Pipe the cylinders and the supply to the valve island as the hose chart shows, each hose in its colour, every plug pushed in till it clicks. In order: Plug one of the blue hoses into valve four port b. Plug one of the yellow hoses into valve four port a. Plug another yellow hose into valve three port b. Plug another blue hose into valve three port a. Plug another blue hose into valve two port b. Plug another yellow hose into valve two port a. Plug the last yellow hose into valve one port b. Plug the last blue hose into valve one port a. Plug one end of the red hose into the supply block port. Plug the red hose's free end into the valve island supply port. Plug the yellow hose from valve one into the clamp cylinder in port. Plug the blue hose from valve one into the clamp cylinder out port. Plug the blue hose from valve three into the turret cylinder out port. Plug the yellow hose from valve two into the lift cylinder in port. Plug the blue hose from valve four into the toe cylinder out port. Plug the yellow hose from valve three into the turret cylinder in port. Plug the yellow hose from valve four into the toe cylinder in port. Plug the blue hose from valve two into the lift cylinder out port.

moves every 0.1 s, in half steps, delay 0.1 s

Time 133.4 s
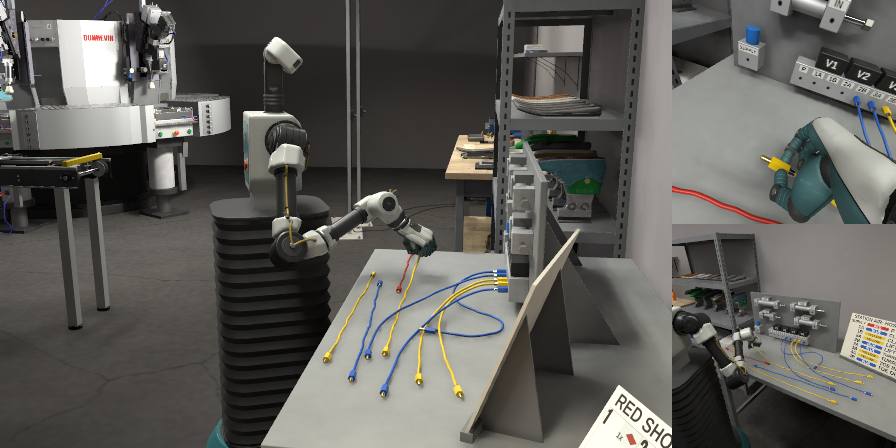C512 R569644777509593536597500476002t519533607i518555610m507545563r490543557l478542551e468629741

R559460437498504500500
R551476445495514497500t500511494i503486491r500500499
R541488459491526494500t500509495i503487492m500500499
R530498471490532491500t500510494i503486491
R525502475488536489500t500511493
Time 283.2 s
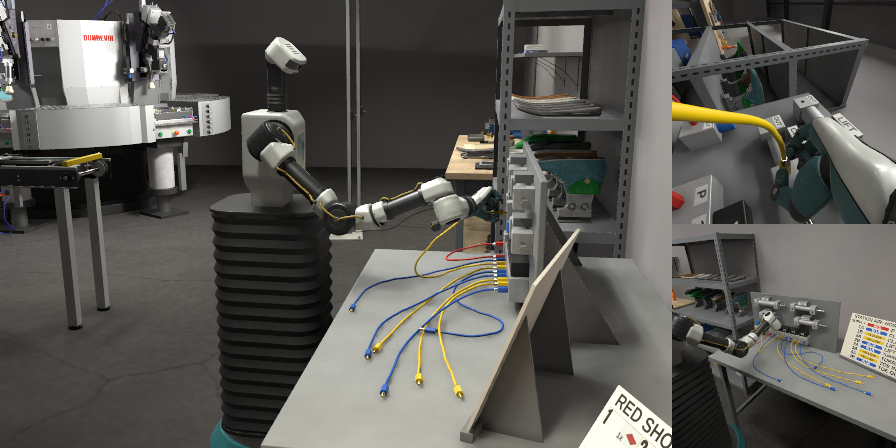C512 R624610767585548521516438577003t518534606i519558608m507545563r489543555l478542551e507611763

Rt500508496i501492495
R501496502t500506497i501494497
R504498501t500505497i501495497
hold
R504496501t500506497i501494497
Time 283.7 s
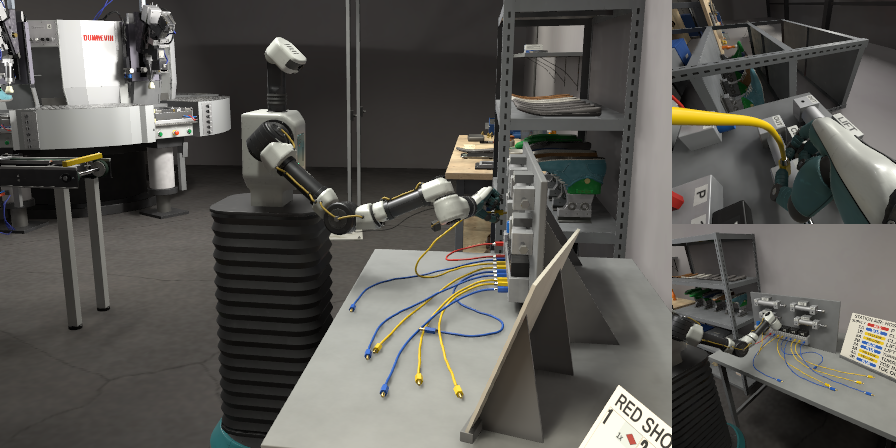C512 R625610767585548521516438577003t518534606i518558607m507545563r489543555l478542551e507610763

hold
Rt500507497i501493497
Ri501492496
Rt501508496
Rt501510495i502490495r500500501l500500501
R501496502t501517491i503484491m500500501
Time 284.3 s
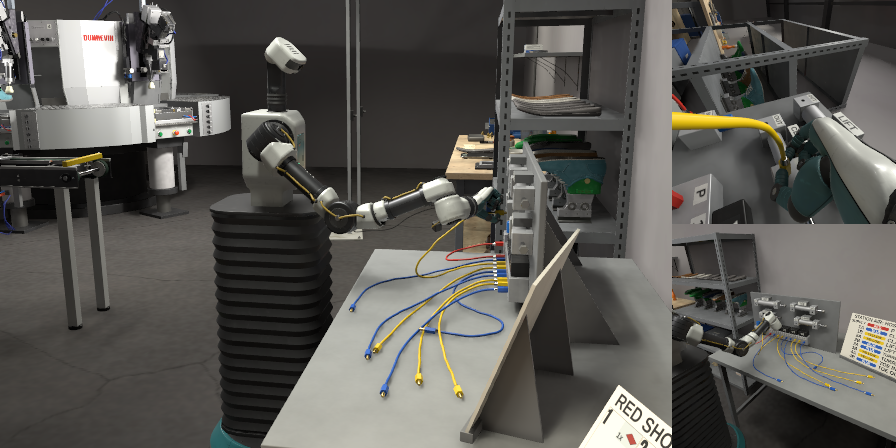C512 R625610767585548521516438577003t518534606i518558607m507545563r489543555l478542551e508610763

R504496501t502520488i504482488
R508496502t502521487i504481487
R512496503m500500499
R514496502r500500499l501500499
R518496501t501522487
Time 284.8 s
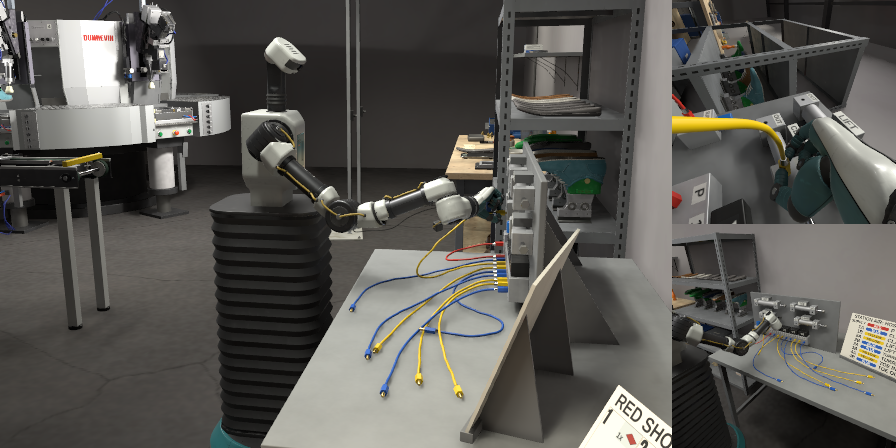C512 R626610767585548521516438577003t519533606i519558607m507545563r490543556l478542551e509609763

R521496499
R523498500
R518498501
R520498501
hold
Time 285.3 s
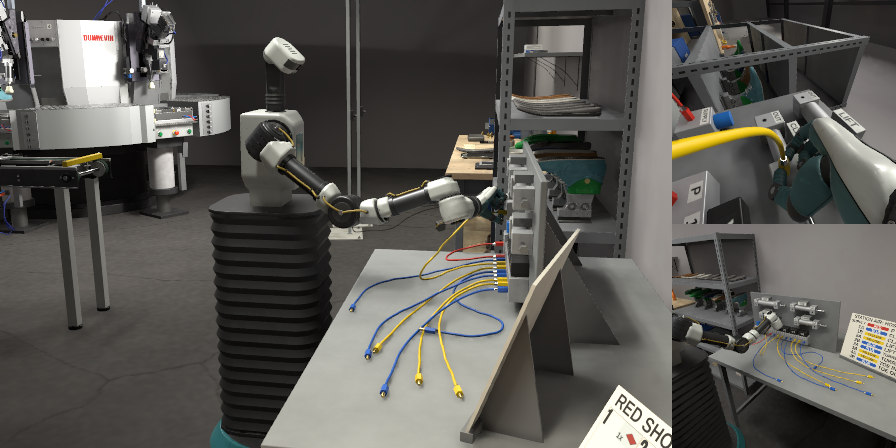C512 R628610767585548522516438577003t521533606i519558606m507545563r490543556l478542551e511605763

hold
hold
R508498502
R497496503i504481490
R493496504
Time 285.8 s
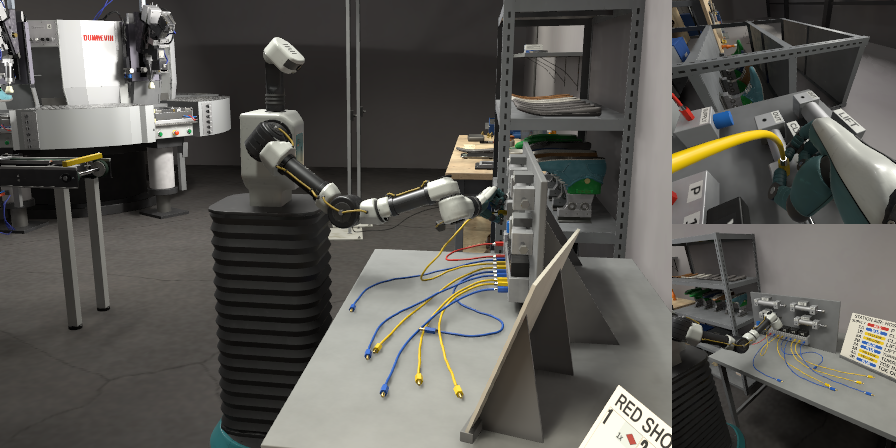C512 R628610767585548521516438577003t521533607i519557606m507545563r490543556l478542551e510607763

R492498506
R492498506
hold
Ri504481486
hold
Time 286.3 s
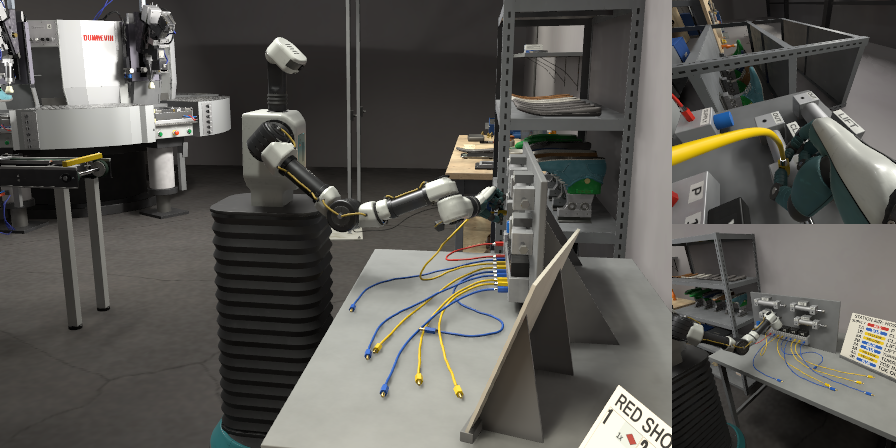C512 R627610767585548521516438577003t519534607i518558608m507545563r490543556l478542551e509608763

R497496505t501517490i503485490
R499496504t501506497i501494497
R503496505t500499500i499501500
R503496503t500496501i499503500
Rt500495501i499506500
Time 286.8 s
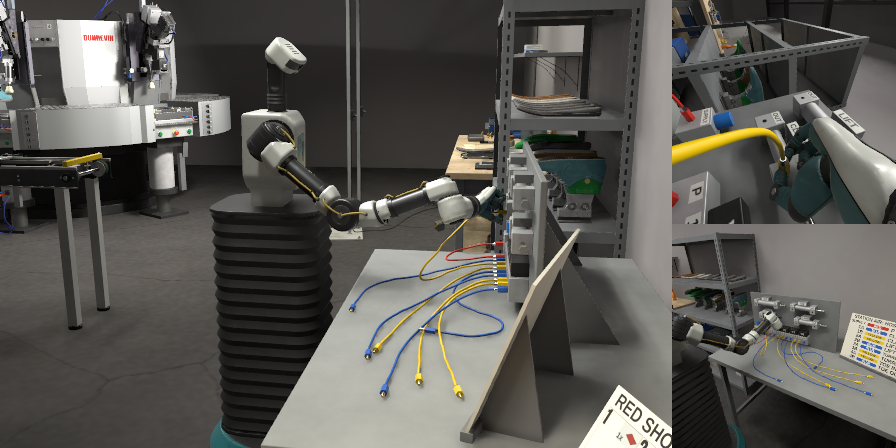C512 R627610767585548521516438577004t519532607i519558608m507545563r490543556l478542551e510608763

Rt499492501i499509500m500499505r500498504l500499504
R499498504t498493500i499506500m500498507r500499504l500499503
Rt498499499m500499509r500498507l501498505
Rt499502498m500500506r500500504l500500503
Rt500503499m500501504r500500503l500500503
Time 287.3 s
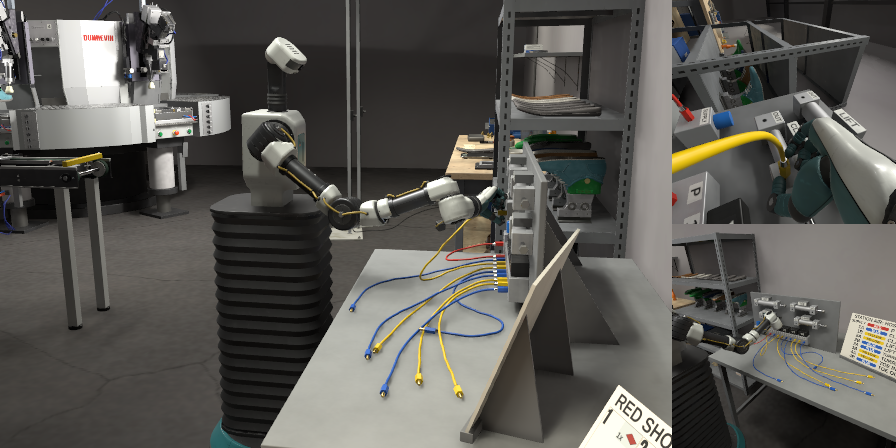C512 R628610767585548521516438577015t517525608i517567608m507543571r490541562l478540555e510607763

R498498501r500500502l500500502
Rt500501500r500500502
Rm500500501r500500502l501500501
R497496503l501500501
Rr500499501
R490492499498502501500r500499501l500499501
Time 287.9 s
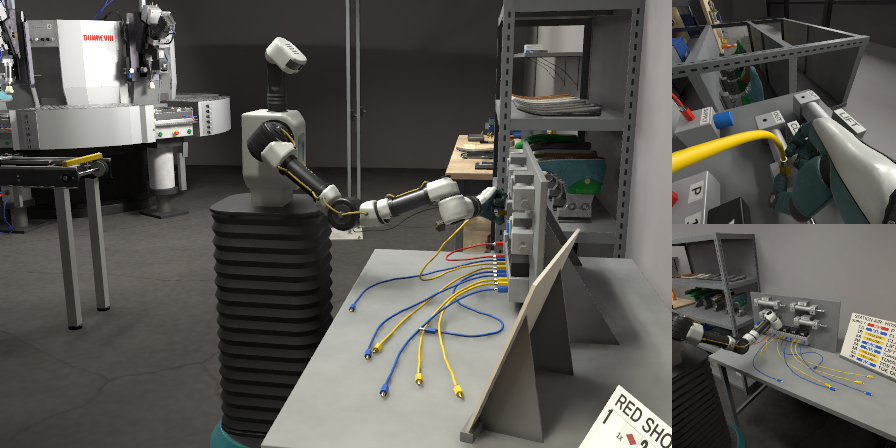C512 R628610767585548521516438577013t517527607i517567608m507543574r490541565l479540559e510607763

R475482492497506503500
R461476484497510503500
R452478479497512505500
R443484471496516507500
R435488463494520509500
